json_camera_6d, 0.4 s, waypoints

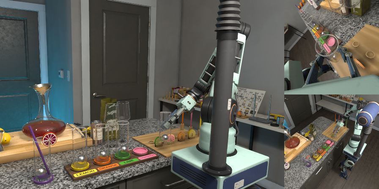R 119 152 1200, -70 68 -22, -16 15 98, 57. Base. Camera 1397, 2 -99 -16
{"arm": {"position": [0.119, 0.152, 1.200], "rotation": [-0.699, -0.715, 0.000, -0.156, 0.152, 0.976], "gripper": 0.057}, "base": [0.000, 0.000, 0.000]}

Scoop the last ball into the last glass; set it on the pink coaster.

{"arm": {"position": [0.045, 0.154, 1.172], "rotation": [-0.575, -0.772, -0.270, -0.359, -0.059, 0.932], "gripper": 0.048}, "base": [0.000, 0.000, 0.000]}
